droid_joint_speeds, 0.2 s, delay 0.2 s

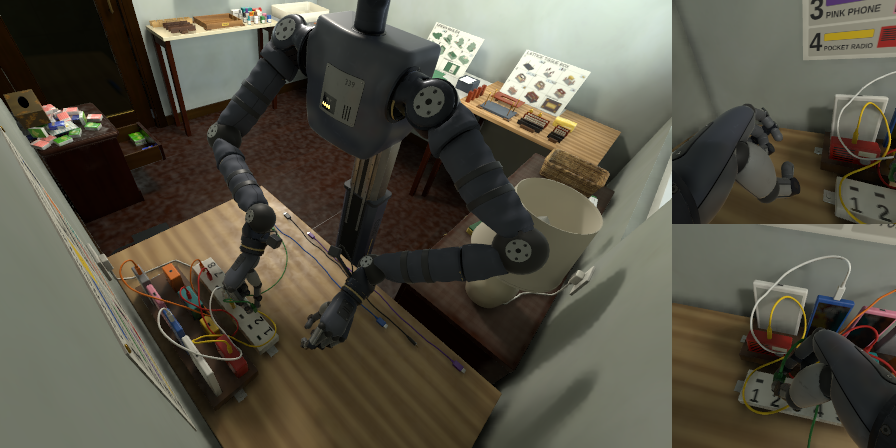R joints 45 9 -82 85 10 -59 105, 506 131 119, 1 50 -87, 99 -14 -6, 0, tips 15 35 124, 17 54 126, 7 45 63, -10 42 56, -22 42 51. L joints 37 66 -94 114 -39 -60 156, 472 282 143, 57 -34 -75, -77 -55 -34, 18, tips 17 -24 107, 17 -70 108, 6 -44 74, -10 -40 66, -21 -39 60. Torso joints 886. Base. Camera 708 497 856, -56 -42 -72, -69 71 12

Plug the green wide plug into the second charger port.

[-0.11, -0.09, -0.03, -0.38, -0.15, 0.33, -0.04, 1.00, 0.000, 0.000, 0.000, 0.000, 0.000, 0.000, 0.000, 0.000, 0.000, 0.000, 0.000, 0.000, 0.000, 0.000, 0.000, 0.01, 0.01, 0.01, -0.03, 0.02, 0.05, 0.00, 0.81, 0.000, 0.000, 0.000, 0.000, 0.000, 0.000, 0.000, 0.000, 0.000, 0.000, 0.000, 0.000, 0.000, 0.000, 0.000, 0.000, 0.000, 0.000, 0.00]
